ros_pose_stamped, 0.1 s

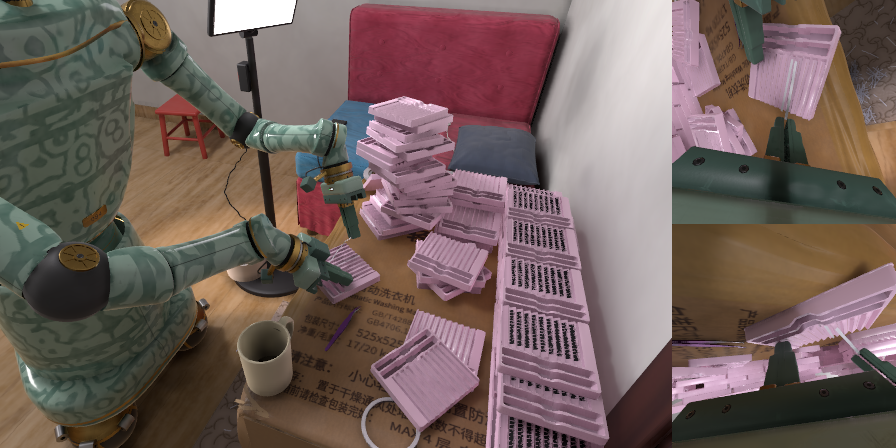R 669 99 29, 66 41 -63, -53 85 0, 0. L 648 216 55, 40 -32 -86, -67 54 -51, 3. Camera 843 -445 606, -27 75 -61, 94 34 0
right_pose: {position: {x: 0.6691, y: 0.0990, z: 0.0293}, orientation: {x: -0.251, y: 0.867, z: 0.118, w: 0.414}}
right_gripper: {position: 0.0000}
left_pose: {position: {x: 0.6480, y: 0.2161, z: 0.0551}, orientation: {x: -0.418, y: 0.869, z: -0.239, w: 0.114}}
left_gripper: {position: 0.0032}

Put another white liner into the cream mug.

right_pose: {position: {x: 0.6696, y: 0.0982, z: 0.0247}, orientation: {x: -0.251, y: 0.869, z: 0.117, w: 0.410}}
left_pose: {position: {x: 0.6503, y: 0.2104, z: 0.0754}, orientation: {x: -0.418, y: 0.869, z: -0.238, w: 0.112}}
left_gripper: {position: 0.0053}
